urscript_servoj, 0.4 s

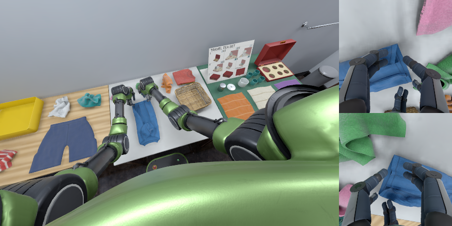R joints -21 33 52 11 -49 165, 669 27 833, -5 0 -100, -84 -54 4, 33, tips 0 -26 146, 12 25 147, -12 24 147. L joints -6 23 69 14 -56 159, 661 138 832, -4 -1 -100, 92 -39 -3, 32, tips 0 25 145, 12 -24 147, -12 -24 147. Torso joints 673. Base. Camera 95 -16 1658, 42 -12 -90, -27 -96 0
servoj([-0.3715, 0.5825, 0.9146, 0.1851, -0.8567, 2.8794]) # right
rq_move(188) # right
set_thumb([0.000, -0.026, 0.146]) # right
set_index([0.012, 0.025, 0.147]) # right
set_middle([-0.012, 0.024, 0.147]) # right
servoj([-0.1002, 0.4019, 1.2046, 0.2486, -0.9807, 2.7741]) # left
rq_move(191) # left
set_thumb([0.000, 0.025, 0.145]) # left
set_index([0.012, -0.024, 0.147]) # left
set_middle([-0.012, -0.024, 0.147]) # left
set_torso([0.673])
set_base([0.000, 0.000, 0.0000])

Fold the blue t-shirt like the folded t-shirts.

servoj([-0.3623, 0.6598, 0.6984, 0.2380, -0.7557, 2.8245]) # right
rq_move(187) # right
set_index([0.012, 0.024, 0.147]) # right
set_middle([-0.012, 0.025, 0.147]) # right
servoj([-0.0981, 0.4496, 1.0532, 0.2796, -0.9193, 2.7511]) # left
set_index([0.012, -0.024, 0.146]) # left
